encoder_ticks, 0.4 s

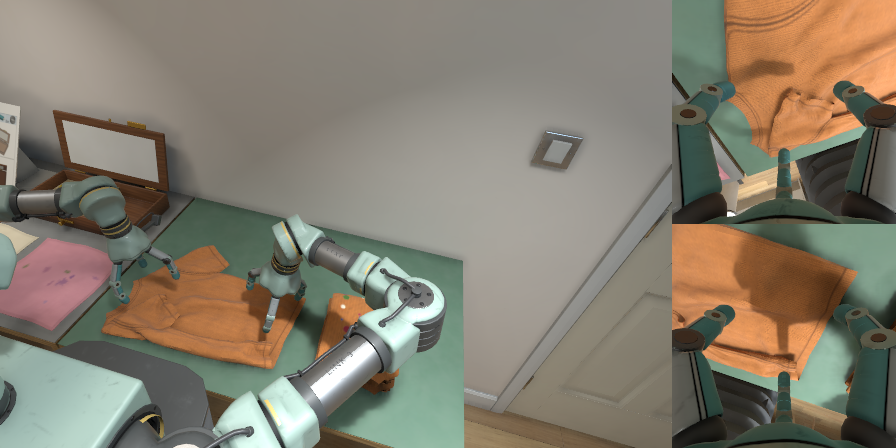R joints 97 41 -99 109 -108 84 -30, 483 -136 77, 4 22 -98, -30 -93 -22, 119, tips 0 -68 147, 59 34 147, -58 33 147. L joints 87 48 -85 114 -117 97 -36, 458 177 74, 3 -22 -98, 30 -93 22, 120, tips 0 68 147, 58 -33 147, -60 -34 147. Torso joints 262. Base. Camera -70 -363 819, 76 13 -63, 25 -96 10
3151,2509,918,3284,815,3009,1709,119,0,-68,147,59,34,147,-58,33,147,3033,2596,1078,3347,715,3149,1634,120,0,68,147,58,-33,147,-60,-34,147,262,0,0,2048

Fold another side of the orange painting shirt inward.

3171,2491,921,3252,801,3055,1846,108,0,-63,147,54,31,147,-52,30,147,3056,2534,1080,3250,694,3193,1748,108,0,62,147,53,-31,147,-54,-31,147,262,0,0,2048
